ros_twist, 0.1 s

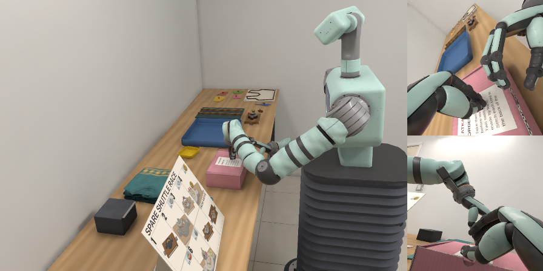R 397 -59 102, 55 73 -40, 68 -11 73, 20, tips 13 23 104, 17 56 105, 4 56 105. L 467 -58 94, 0 0 -100, -31 95 0, 0, tips 11 -40 102, 19 -39 104, 3 -41 105. Base. Camera 216 1319 821, 24 -88 -40, -97 -24 -6

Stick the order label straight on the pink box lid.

right_twist: {linear: {x: 0.000, y: 0.000, z: 0.000}, angular: {x: 0.00, y: 0.00, z: 0.00}}
right_gripper: {position: 0.020}
right_thumb: {thumb_x: 0.000, thumb_y: 0.000, thumb_z: 0.000}
right_index: {index_x: 0.000, index_y: 0.000, index_z: 0.000}
right_middle: {middle_x: 0.000, middle_y: 0.000, middle_z: 0.000}
left_twist: {linear: {x: -0.041, y: -0.001, z: -0.047}, angular: {x: 0.00, y: 0.00, z: 0.00}}
left_gripper: {position: 0.000}
left_thumb: {thumb_x: 0.000, thumb_y: 0.000, thumb_z: 0.000}
left_index: {index_x: 0.000, index_y: 0.000, index_z: 0.000}
left_middle: {middle_x: 0.000, middle_y: 0.000, middle_z: 0.000}
cmd_vel: {linear: {x: 0.000, y: 0.000}, angular: {z: 0.00}}
